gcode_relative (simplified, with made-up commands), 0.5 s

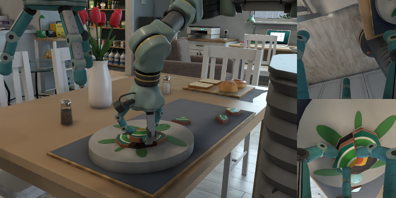R 501 -19 65, 13 -15 -98, 67 -71 20, 37, tips 0 -26 132, 23 13 132, -23 14 132. L 530 253 277, 0 0 -100, 0 -100 0, 142, tips 0 82 147, 71 -41 147, -71 -41 147. Base. Camera 204 643 360, 38 -89 -26, -92 -40 2

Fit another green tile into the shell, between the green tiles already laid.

T1 G91 G1 X0.4 Y-0.1 Z-7.6 A0.3 B-0.3 C-0.5 S21.7
